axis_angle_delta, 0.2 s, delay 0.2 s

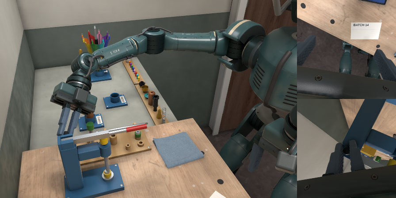R 718 -194 981, 58 66 -48, -76 22 -61, 13. L 442 224 1031, 0 0 -100, 0 -100 0, 110. Base. Camera 824 344 1440, -46 -68 -57, -83 55 1

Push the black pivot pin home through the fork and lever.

right position: 0.2 1.0 -0.2; rotation: -0.19 0.24 0.95 0.2; gripper: 0.7
left position: 0.1 0.1 -0.1; rotation: -0.79 0.62 0.01 0.1
base: 0.0 0.0 0.0
